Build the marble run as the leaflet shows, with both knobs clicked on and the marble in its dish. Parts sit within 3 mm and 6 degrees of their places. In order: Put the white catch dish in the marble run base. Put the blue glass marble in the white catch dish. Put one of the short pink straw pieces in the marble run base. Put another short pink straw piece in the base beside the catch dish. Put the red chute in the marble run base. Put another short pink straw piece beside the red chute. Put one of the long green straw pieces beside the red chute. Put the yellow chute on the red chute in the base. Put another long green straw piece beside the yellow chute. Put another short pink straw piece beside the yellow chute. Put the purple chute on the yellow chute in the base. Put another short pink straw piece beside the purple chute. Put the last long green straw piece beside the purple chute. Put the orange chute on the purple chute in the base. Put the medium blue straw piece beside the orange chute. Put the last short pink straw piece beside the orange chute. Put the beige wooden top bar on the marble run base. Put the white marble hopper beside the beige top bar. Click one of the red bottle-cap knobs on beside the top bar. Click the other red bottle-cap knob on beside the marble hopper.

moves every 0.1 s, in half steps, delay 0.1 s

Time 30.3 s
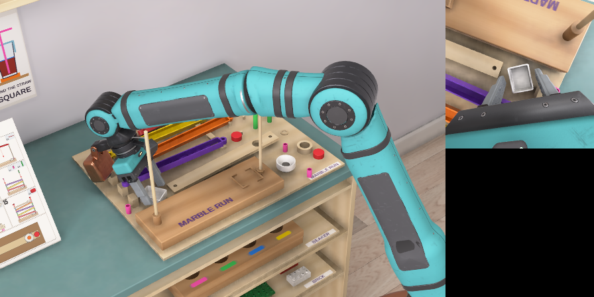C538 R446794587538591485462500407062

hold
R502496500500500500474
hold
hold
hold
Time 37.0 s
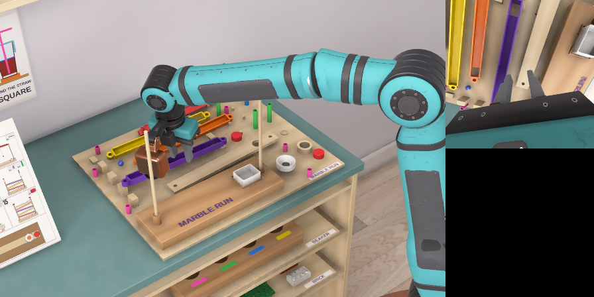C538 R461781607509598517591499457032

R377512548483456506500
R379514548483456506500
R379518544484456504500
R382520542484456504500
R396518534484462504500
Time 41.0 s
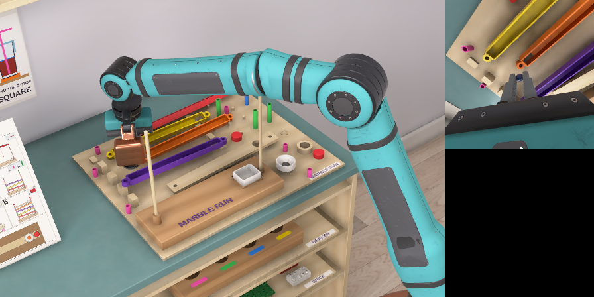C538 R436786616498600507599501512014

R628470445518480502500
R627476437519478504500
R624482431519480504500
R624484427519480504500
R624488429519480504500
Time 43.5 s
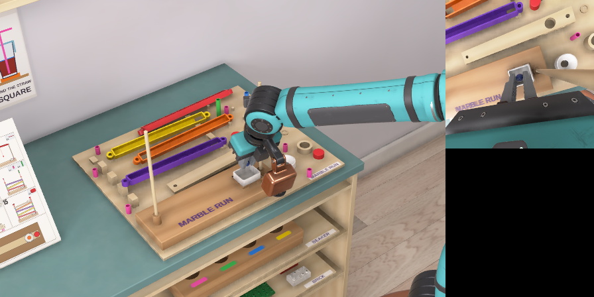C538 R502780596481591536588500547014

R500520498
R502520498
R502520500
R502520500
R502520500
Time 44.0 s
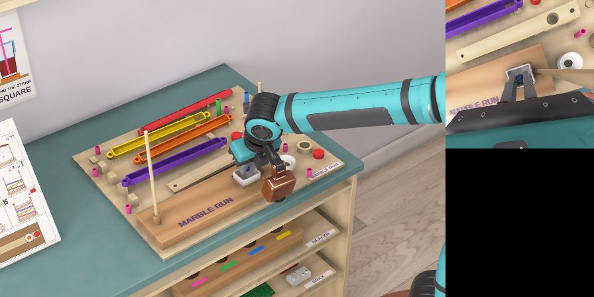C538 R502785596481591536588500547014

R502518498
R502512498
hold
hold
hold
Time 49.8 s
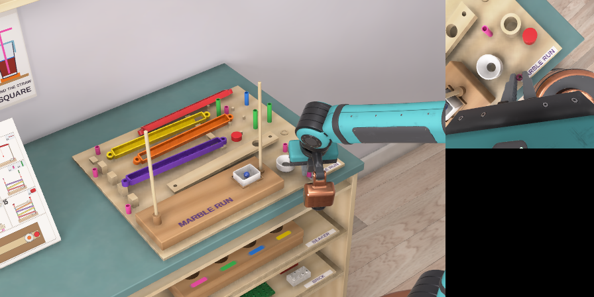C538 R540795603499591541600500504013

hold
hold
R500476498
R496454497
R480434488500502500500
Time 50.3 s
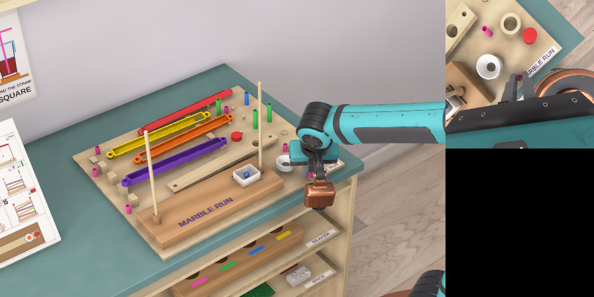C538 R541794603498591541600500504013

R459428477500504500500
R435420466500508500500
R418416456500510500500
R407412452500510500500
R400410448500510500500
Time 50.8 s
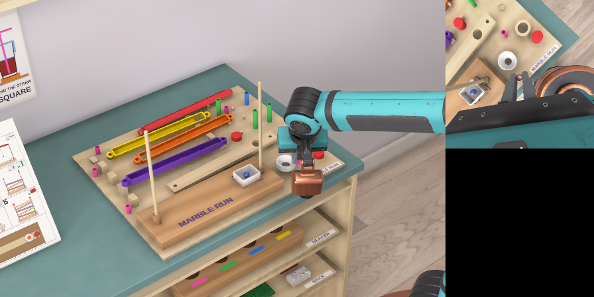C538 R532780599499591541600500501013

R398410447500512500500
R398410447498512500500
R398412447498512500500
R398414445500512500500
R396414445500512500500
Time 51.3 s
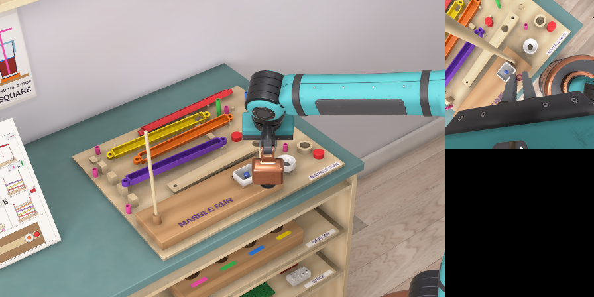C538 R512763589503591541600500493013

R394416443500512500500
R394418443500510500500
R394418443500510500500
R394418445500512500500
R394418445500512500500
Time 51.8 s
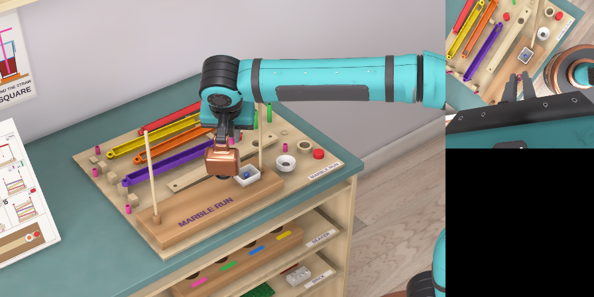C538 R490745577506591540599500484013

R394420445500512500500
R396418445500512500500
R396418445500512502500
R396418445500512502500
R396424445500510500500
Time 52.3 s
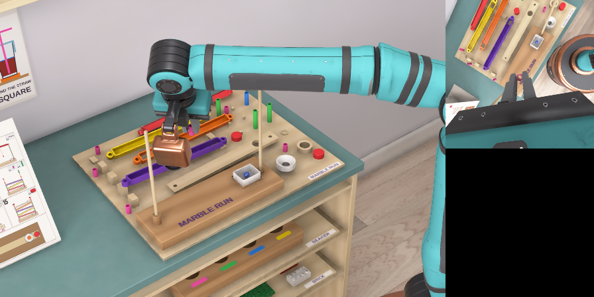C538 R471731568510591540597500477013

R398430447500510500500
R413450455500508500500
R431468465500508500500
R459484479
R478492489
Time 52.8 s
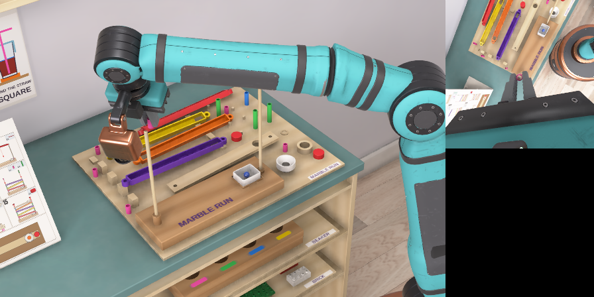C538 R452719558512591539596500471013

hold
hold
hold
hold
hold
hold
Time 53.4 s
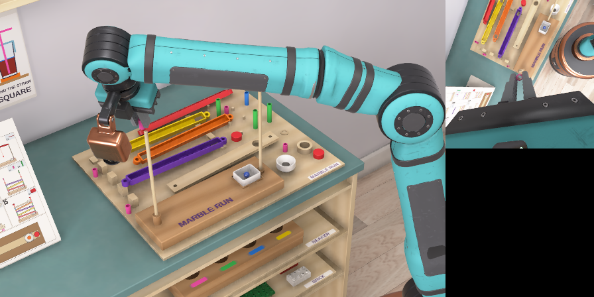C538 R448718557513591539595500470013

hold
hold
hold
R506496501
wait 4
R505502505500500502500
R508508511
R510512515
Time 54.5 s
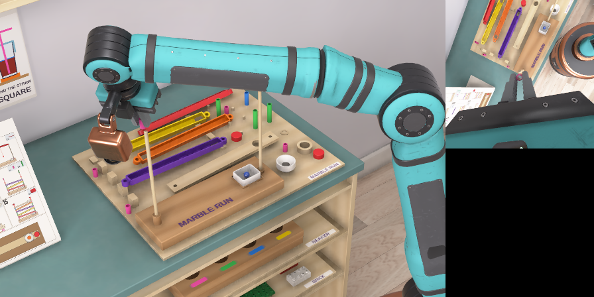C538 R449719558512591539595500469013

R508514515500500502500
R506516511
R505518505
R504520501
R504526499
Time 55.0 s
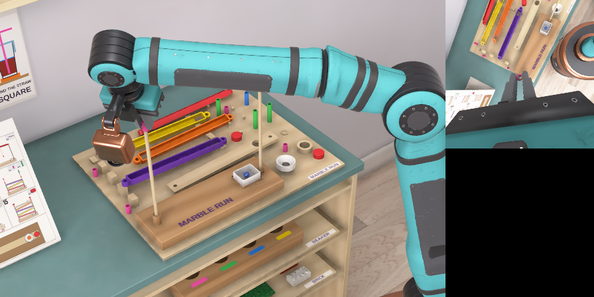C538 R450722560512591539595501469013

R504544499
R504568499
R504590499
R504606499
R502616500
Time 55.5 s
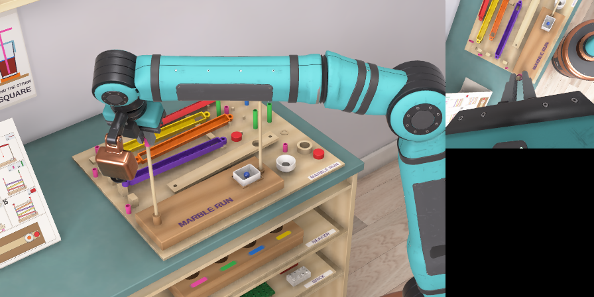C538 R450734560512591539595501469013

R502620500
R502620500
R504620499
R504620499
R504620499
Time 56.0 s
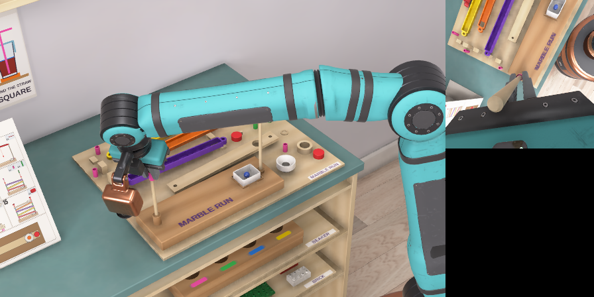C538 R450758560512591539595501469013

R502614500
R502604500
R502578500
R504554499
R504528499
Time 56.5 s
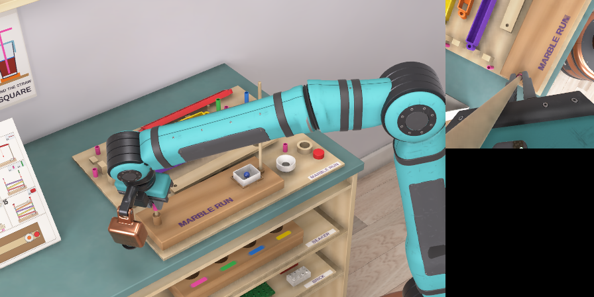C538 R450779560512591539595501469013

hold
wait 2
R502498500
hold
hold
R502498500500500500514
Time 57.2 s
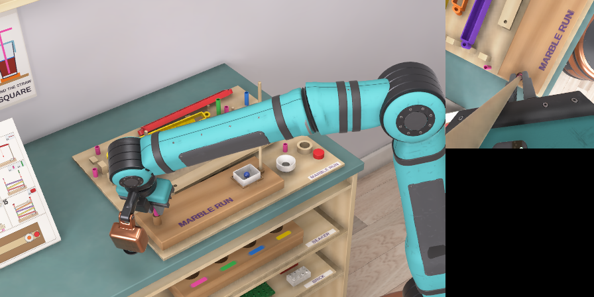C538 R450781560512591539595501469013

hold
hold
hold
R504482499
R504456499
R504426499
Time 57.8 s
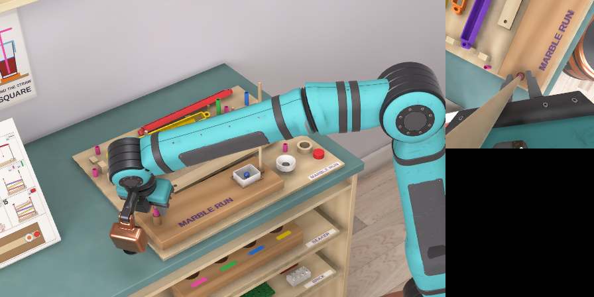C538 R450781560512591539595501469027

R502400500
R501388494
R500386482
R492388469
R482390458502498500500
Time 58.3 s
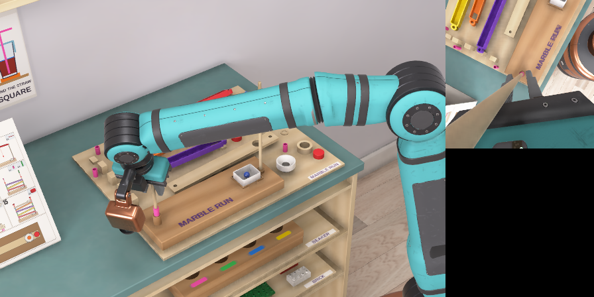C538 R450762558511592539595501470027

R467386460502496500500
R453378468502492500500
R443372481500490500500
R442368491500490500500
R457376508500488500500
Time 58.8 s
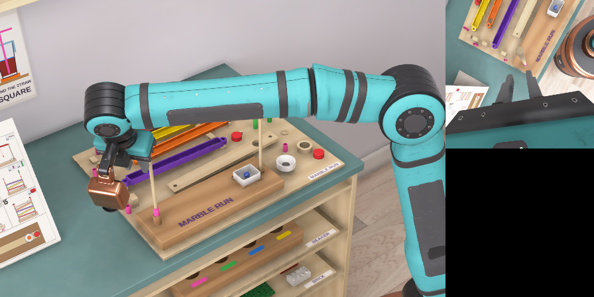C538 R441739552510591539596501474027

R485388524500488500500
R522412547500486500500
R561438569500488500500
R590462583502488500500
R607482591502488500500
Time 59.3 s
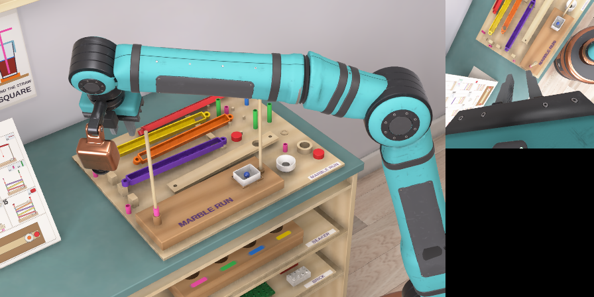C538 R440722558507592540598501481027

R615492592502488500500
R617496592500490500500
R619496593500490500500
R619496593500490500500
R619496593500490500500
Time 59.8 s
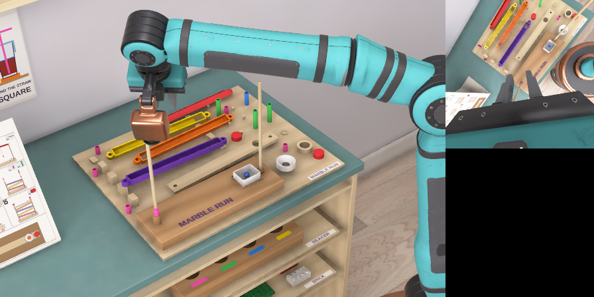C538 R462720576504591540599501488027

R619496591500490500500
R617498592500490500500
R619498591502490500500
R619498591502490500500
R619496593502490500500
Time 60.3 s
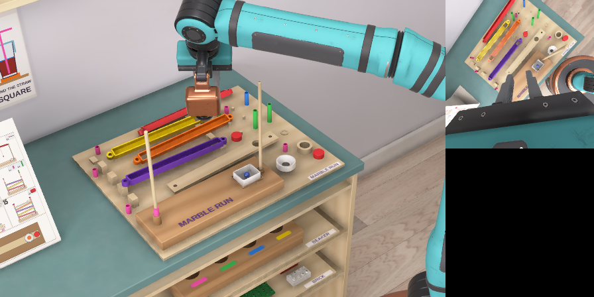C538 R487720596501592540600501496027

R619498593500490500500
R617504594500488500500
R615514590500488500500
R612532588502488500500
R601556580502488500500
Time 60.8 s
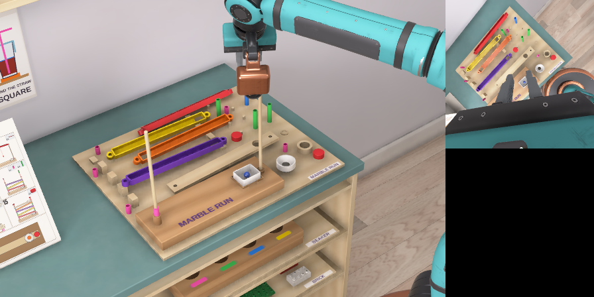C538 R509721614497592540600501505027

R590582571502488500500
R570606557502488500500
R552624542502488498500
R536636528502488498500
R522642517500488500500
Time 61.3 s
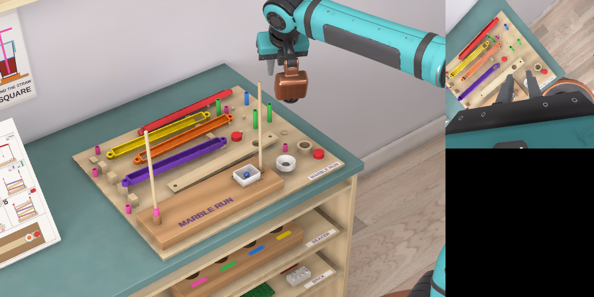C538 R524737625494591540599501512027

R515644510500488500500
R511646507500490500500
R509644507500490500500
R509642507500490500500
R509628505500490500500
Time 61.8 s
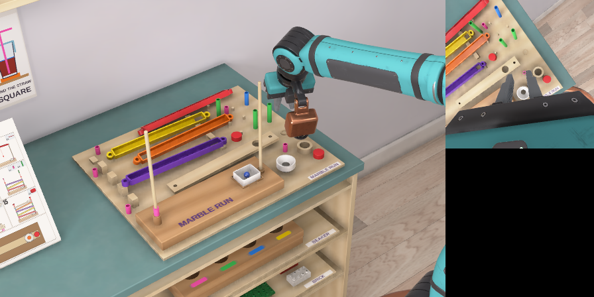C538 R527768629491591540598500520027

R508604503500492500500
R506572501
hold
hold
hold
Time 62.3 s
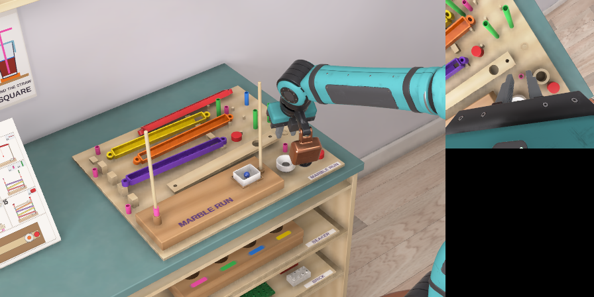C538 R528785629490591540597500524027

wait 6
R500500498
R498500498
hold
hold
hold
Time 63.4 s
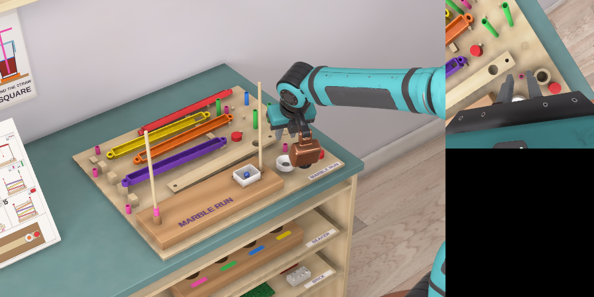C538 R527786629490591540597500524027

R502512498
R501526496
R501536496
R502536498
R502534498
R502528500
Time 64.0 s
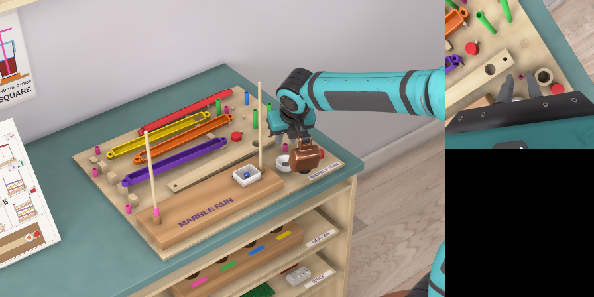C538 R528791629490591540597500524027

R502520498
hold
hold
hold
R502498500500498500482
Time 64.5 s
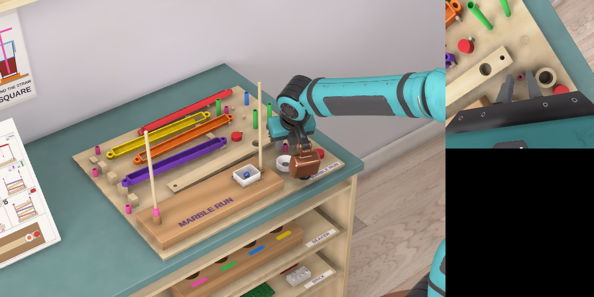C538 R528795629490591540597500524027

hold
hold
R500498498500500500500
hold
R500498498500500500497
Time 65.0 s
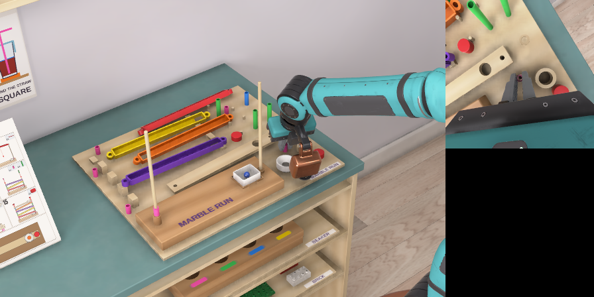C538 R528795629490591539597500525011

R502498500500500500504
hold
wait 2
R502476498
R501450496500504500500
R505416489500514500500
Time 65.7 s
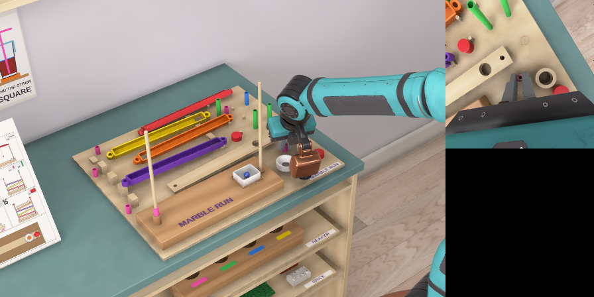C538 R528793629490591539597500525011

R510392483500526500500
R515374474500538500500
R518364469500544500500
R518360467500548500500
R518360467500550500500
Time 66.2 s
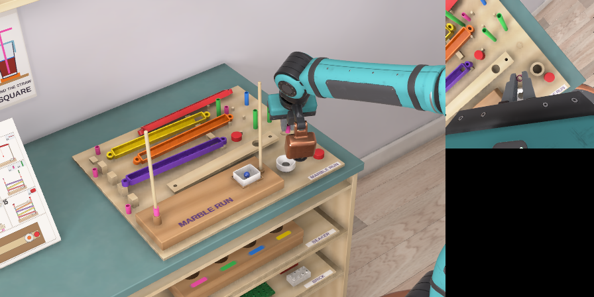C538 R530772625498592540600500505011

R518360465500550500500
R516360466500550500500
R507364465502550500500
R493370463500552498500
R473380461500552498500
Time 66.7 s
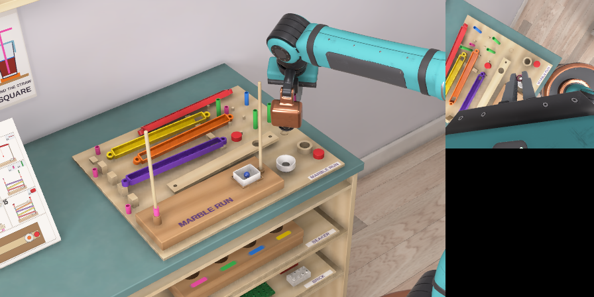C538 R532747619509591539597501475011

R452388460500550498500
R432398456500550500500
R419408452500550500500
R412424443500550500500
R415442433500548500500
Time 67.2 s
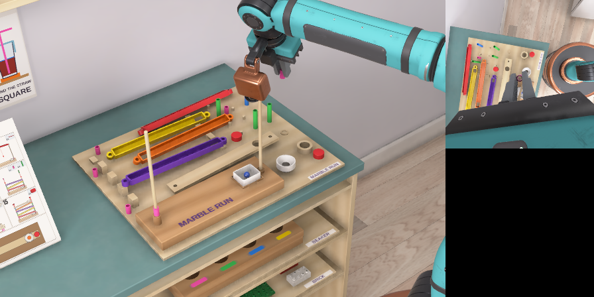C538 R523726612522591534583501444011

R429464433500540500500
R446480441500530500500
R469492460
R483496478498510500500
hold
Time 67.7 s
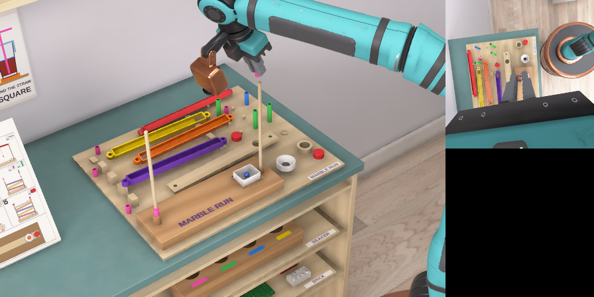C538 R509718600530591527566501425011

hold
hold
hold
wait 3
R509504505
R513510508502500498500
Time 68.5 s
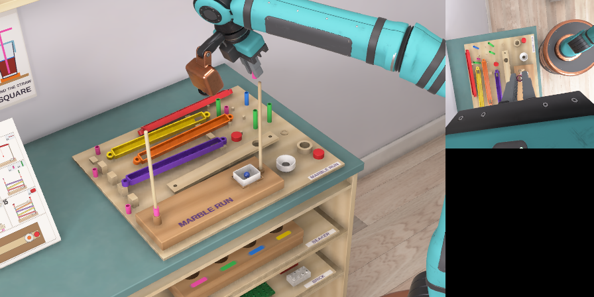C538 R508718599531592526565500424011

R518514512
R518516512
R513516508
R509518505
R504524501
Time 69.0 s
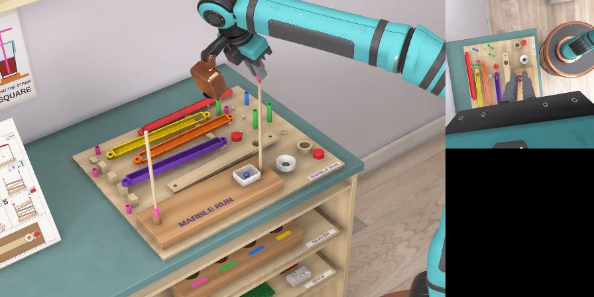C538 R511722602532591527565500424011

R504532499
R502552500
R502576500
R502600500
R502616500
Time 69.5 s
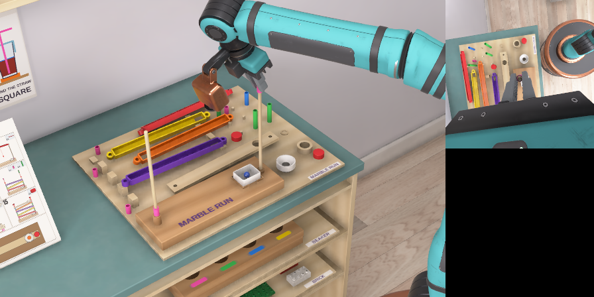C538 R511733602532591527565500424011

R502624500
R502626498
R502628500
R502628498
R502628500
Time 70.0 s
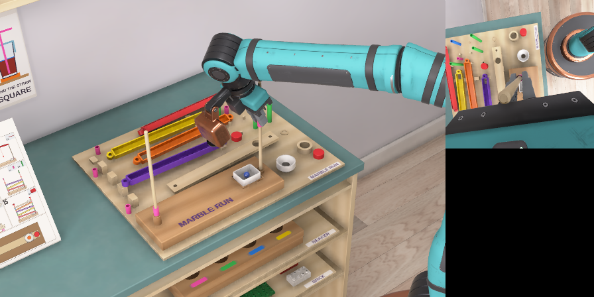C538 R511758602532591527565500424011

R502626500
R502622500
R502612500
R502588500
R502560500
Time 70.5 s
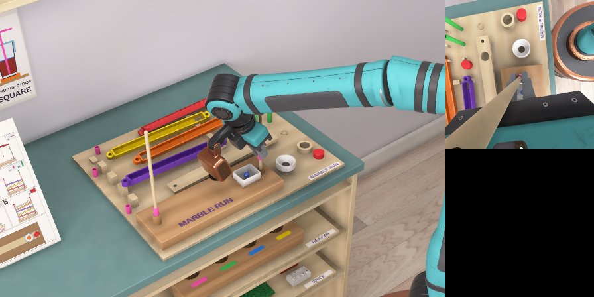C538 R511782602532591527565500424011

R502534498
hold
hold
hold
hold
R502498500500500500515
